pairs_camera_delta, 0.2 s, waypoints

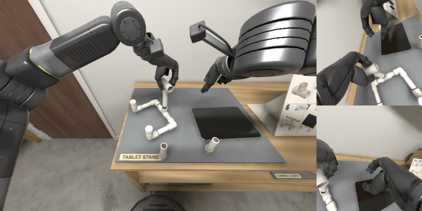R 168 -73 366, -12 46 88, 53 -72 45, 39, tips 15 20 124, 23 74 125, 7 74 125, -10 40 66, -21 39 60. L 30 -75 405, 0 69 72, -87 36 -34, 17, tips 15 -30 124, 24 -61 125, 6 -63 126, -10 -43 56, -22 -42 51. Base. Head 0 35. Camera 409, 0 -71 -71

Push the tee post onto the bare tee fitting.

R: position x=+0 y=+0 z=+0 thumb thumb_x=+0 thumb_y=+0 thumb_z=+0 index index_x=+0 index_y=+0 index_z=+0 middle middle_x=+0 middle_y=+0 middle_z=+0 ring ring_x=+0 ring_y=+1 ring_z=-1 little little_x=+0 little_y=+0 little_z=+0 | L: position x=+0 y=+2 z=+2 rotation rx=+0.0 ry=+0.0 rz=-0.1 grip=-15 thumb thumb_x=+2 thumb_y=-20 thumb_z=-7 index index_x=-2 index_y=+10 index_z=-3 middle middle_x=-1 middle_y=+13 middle_z=-6 ring ring_x=+0 ring_y=+0 ring_z=+0 little little_x=+0 little_y=+0 little_z=+0 | base forward=+0 left=+0 turn_left=+0.0 | head pan=-0.2 tilt=+0.1
